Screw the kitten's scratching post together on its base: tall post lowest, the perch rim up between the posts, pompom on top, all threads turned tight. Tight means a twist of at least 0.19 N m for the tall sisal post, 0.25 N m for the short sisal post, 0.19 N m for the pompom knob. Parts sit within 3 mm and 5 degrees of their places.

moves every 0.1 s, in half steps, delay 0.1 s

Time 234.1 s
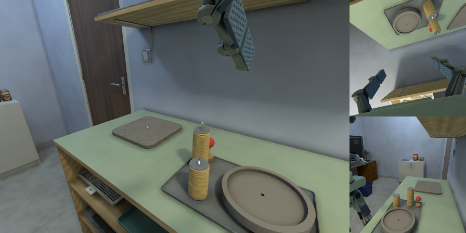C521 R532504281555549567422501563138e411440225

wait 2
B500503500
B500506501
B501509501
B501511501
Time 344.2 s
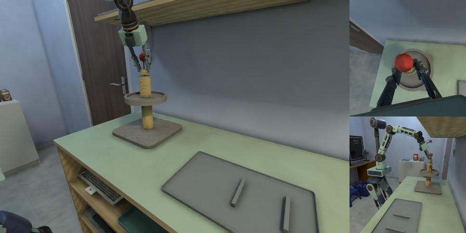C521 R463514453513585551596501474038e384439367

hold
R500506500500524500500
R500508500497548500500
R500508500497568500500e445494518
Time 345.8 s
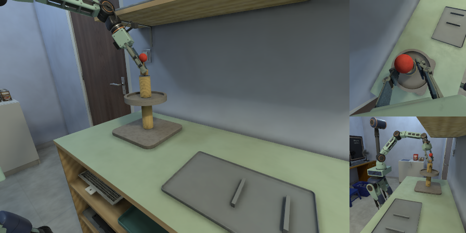C521 R462515455552585510517501401051e363446385

R501500493501406498500
R498502499503412500500
R498502499503416500500
R502500497506418499500
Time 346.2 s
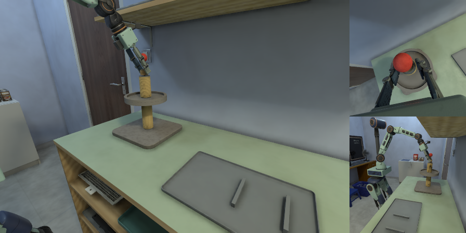C521 R462516453535584541576500435051e375438367

R504502498504414501500e567510486
R506502499504406501500
R504502501506400502494
R507502498506414502500
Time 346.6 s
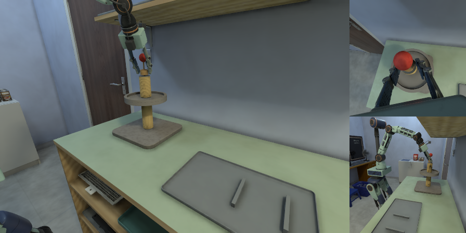C521 R463516453503583555600500495051e392443367

R505504496506436502479
R500502500503460502500
hold
R497502500498532499500
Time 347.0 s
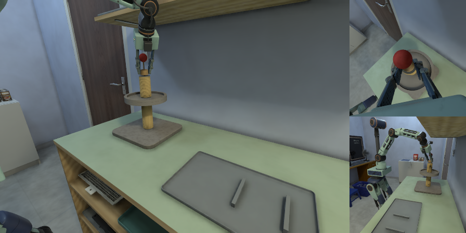C521 R464516452479582554593500536038e404450370

R494502501498578499500
R494504501498596499500
R494504501497594500500
R497504500497588500500
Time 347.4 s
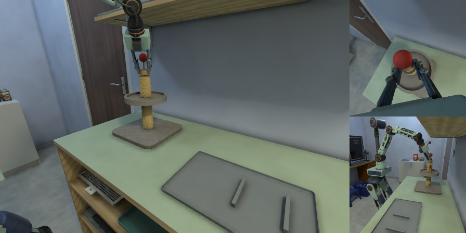C521 R463516452510582557598500483038e383438364

R497504500497580500500e429488516
R499504502497576500500
R499504502497576500500
R502504501498578499500
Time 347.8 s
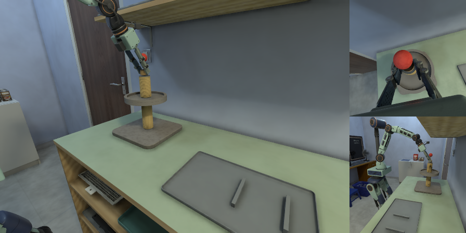C521 R462516453540582541571500430038e369437369

R502504501498582499500
R503502502498592499500
R503502502497592498500
R503502500497562498500e484570586
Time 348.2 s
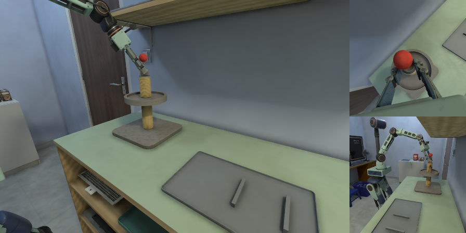C521 R461516454556582510516501401038e358450391

R504502498498526499513
R504502495498510499500
R504502495498496499500
R502500497499450502500
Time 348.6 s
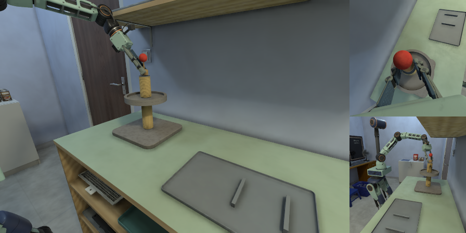C521 R461517454557582497495500400050e357454395

R502500494500408503500
R500500490502400501500
R501500496502412501500
R500500500500420503500
